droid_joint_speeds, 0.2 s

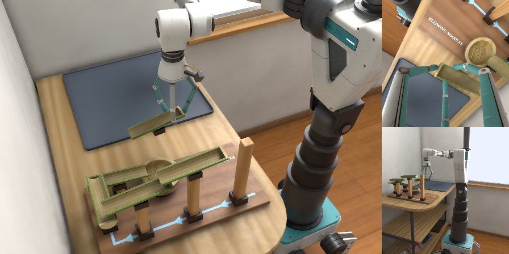R joints 90 56 -84 135 91 -93 75, 447 -176 950, 1 1 -100, 100 6 1, 45, tips 0 -29 199, 26 14 200, -25 15 200. Torso joints 339. Base. Camera 731 590 1726, -28 -64 -71, -92 40 0

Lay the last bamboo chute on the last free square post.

[0.30, -0.39, 0.24, 0.09, 0.51, -0.20, 0.59, 0.83, 0.000, 0.000, 0.000, 0.000, 0.000, 0.000, 0.000, 0.000, 0.000, 0.000, 0.000, 0.000, 0.00]
